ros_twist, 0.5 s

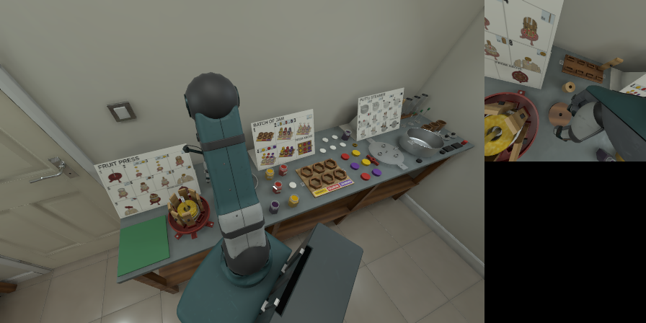R 406 -191 215, -29 54 -79, 36 -70 -62, 5, tips 15 34 125, 23 54 76, 5 55 80. Base. Head -53 49. Camera -13 110 902, 40 -53 -75, -80 -60 0

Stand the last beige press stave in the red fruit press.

twist: {linear: {x: 0.100, y: -0.210, z: -0.045}, angular: {x: -0.02, y: 0.01, z: -2.13}}
gripper: {position: 0.005}
thumb: {thumb_x: 0.000, thumb_y: 0.000, thumb_z: 0.000}
index: {index_x: 0.000, index_y: 0.000, index_z: 0.000}
middle: {middle_x: 0.000, middle_y: 0.000, middle_z: 0.000}
cmd_vel: {linear: {x: 0.000, y: 0.000}, angular: {z: 0.000}}
head: {pan: 0.00, tilt: 0.00}
